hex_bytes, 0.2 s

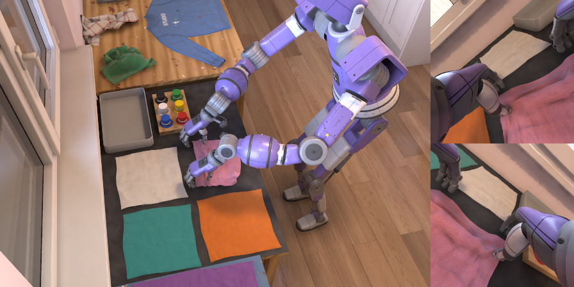R -89 1382 1114, 1 100 0, -97 1 -23, 48, tips 15 15 124, 21 78 125, 4 78 125, -13 78 121. L -64 1381 934, 1 100 0, 99 -1 16, 47, tips 15 -16 124, 21 -78 125, 4 -78 125, -13 -78 122. Base. Camera 1392, 0 78 63, 100 1 0

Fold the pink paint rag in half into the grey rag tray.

80380983B8008008008028008008008008008008008008008008008007F87F883D800800800820800800800800800800800800800800800800800800800
